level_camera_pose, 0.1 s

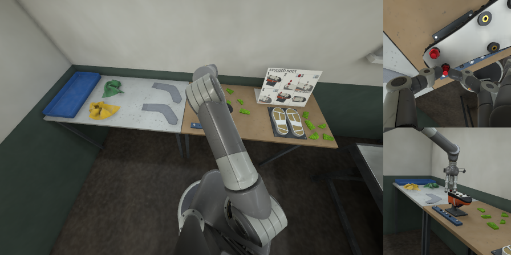R 99 758 631, 0 100 0, 78 0 -63, 9, tips 0 -20 168, 30 114 166, 0 12 164, -30 112 168. Camera 934, 0 87 50, 100 0 0
R525690408500600500578500437009t500500500i500500500m500500500r500500500

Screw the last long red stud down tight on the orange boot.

R524686408500600500586500449000t500504484i500492505m500498490r500493504
